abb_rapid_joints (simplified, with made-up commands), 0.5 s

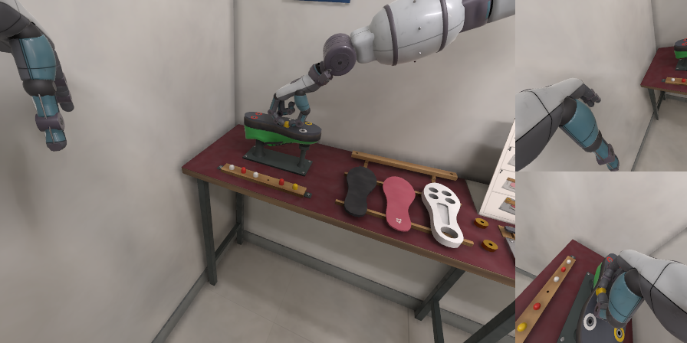R joints 104 60 -118 105 68 -31 27, 677 -278 156, -2 0 -100, 87 50 -1, 2, tips 24 42 133, 29 72 135, 9 56 78. L joints 34 31 -3 136 32 -115 26, 537 269 336, 0 0 -100, -100 0 0, 119, tips 21 13 152, 30 -130 154, 6 -130 154. Torso joints 554. Base. Camera 86 195 497, 69 -43 -58, -50 -86 4
T_ROB_R: MoveAbsJ [103.8,60.2,-118.0,104.6,68.3,-31.3,27.0], v10, fine, tool0;
T_ROB_R: g_MoveTo 2.3;
T_ROB_R: Set_thumb [23.6,41.6,132.8];
T_ROB_R: Set_index [29.0,72.4,135.1];
T_ROB_R: Set_middle [9.0,56.1,78.4];
T_ROB_L: MoveAbsJ [33.8,30.5,-2.7,136.0,32.2,-115.1,25.8], v10, fine, tool0;
T_ROB_L: g_MoveTo 119.0;
T_ROB_L: Set_thumb [21.4,13.5,151.9];
T_ROB_L: Set_index [29.9,-129.6,153.6];
T_ROB_L: Set_middle [5.8,-130.1,154.5];
Set_torso [553.6];
Set_base [0.0,0.0,0.0];

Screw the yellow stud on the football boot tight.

T_ROB_R: MoveAbsJ [96.9,58.5,-109.4,111.4,40.9,-58.1,80.4], v80, fine, tool0;
T_ROB_R: g_MoveTo 0.0;
T_ROB_R: Set_thumb [27.1,56.0,125.8];
T_ROB_R: Set_index [29.9,59.9,128.4];
T_ROB_R: Set_middle [9.0,56.2,78.4];
T_ROB_L: MoveAbsJ [33.9,30.6,-2.7,136.0,32.2,-115.1,25.8], v10, fine, tool0;
Set_base [0.1,0.1,0.0];
